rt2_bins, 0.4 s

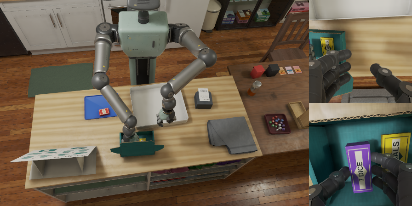R 644 -101 69, -1 1 -100, -1 100 1, 31, tips 0 -25 145, 23 24 147, 0 24 146, -23 26 146. L 582 123 258, 1 1 -100, 0 100 1, 31, tips 0 25 145, 23 -23 146, 0 -24 147, -23 -24 147. Base. Camera 1195 -40 1584, -49 7 -87, 6 100 4

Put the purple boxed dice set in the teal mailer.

0 128 128 102 128 128 128 221 128 124 129 128 130 129 128 131 129 128 128 128 128 128 128 128 128 128 192 128 128 128 128 128 128 128 128 128 128 128 128 128 128 128
